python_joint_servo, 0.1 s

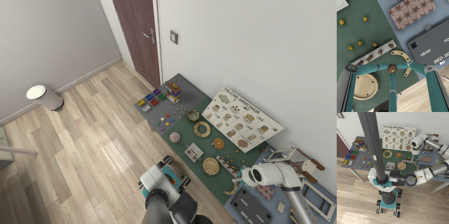R joints 120 66 -108 123 -85 95 25, 404 -276 922, 0 -14 -99, -86 -50 7, 18, tips 0 -17 199, 13 7 199, -13 7 199. Torso joints 269. Base. Camera 112 36 1773, 30 34 -89, 74 -68 -1
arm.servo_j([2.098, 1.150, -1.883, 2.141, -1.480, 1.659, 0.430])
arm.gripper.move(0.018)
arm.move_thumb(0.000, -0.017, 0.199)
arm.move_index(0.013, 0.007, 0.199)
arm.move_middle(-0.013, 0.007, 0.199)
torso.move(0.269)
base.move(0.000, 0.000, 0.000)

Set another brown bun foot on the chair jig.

arm.servo_j([2.052, 0.998, -1.859, 2.201, -1.449, 1.608, 0.639])
arm.gripper.move(0.003)
arm.move_thumb(0.000, -0.007, 0.196)
arm.move_index(0.001, 0.000, 0.195)
arm.move_middle(-0.001, 0.000, 0.194)
